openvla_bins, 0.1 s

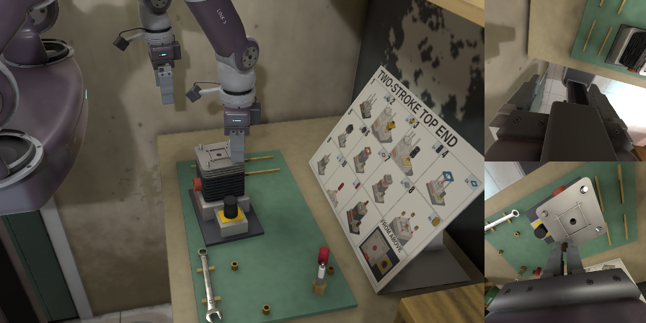R -10 -17 891, 0 81 58, 2 -58 81, 12. L -191 -177 1035, 0 81 58, 30 56 -78, 94. Base. Camera 677, 0 -81 -58

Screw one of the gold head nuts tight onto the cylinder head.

128 128 128 128 142 138 19 128 128 128 128 128 128 255 128 128 128
